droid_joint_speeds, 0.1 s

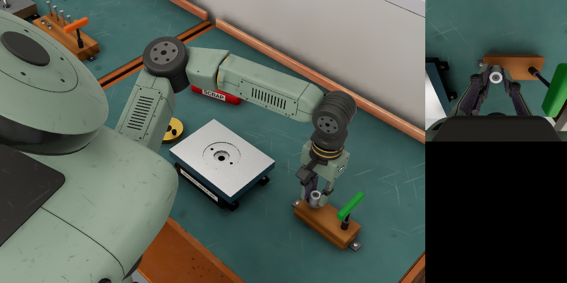R joints -20 107 85 110 72 89 104, 592 -275 79, -1 0 -100, -25 -97 0, 26. Torso joints 575. Base. Camera -151 -450 1006, 60 36 -72, 51 -86 -1

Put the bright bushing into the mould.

[-0.01, 0.11, -0.17, -0.08, -0.16, 0.13, 0.04, 1.00, 0.000, 0.000, 0.000, 0.00]
